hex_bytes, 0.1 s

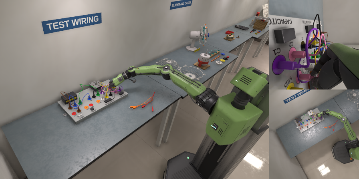R -124 889 1194, -68 66 32, -48 -6 -88, 0, tips 9 40 122, 17 53 124, 7 45 63, -10 43 56. Base. Camera 957, 5 61 79, 100 -9 0

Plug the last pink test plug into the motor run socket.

8067F57FD800800800FFF800800800800800800800800800800800800800800800
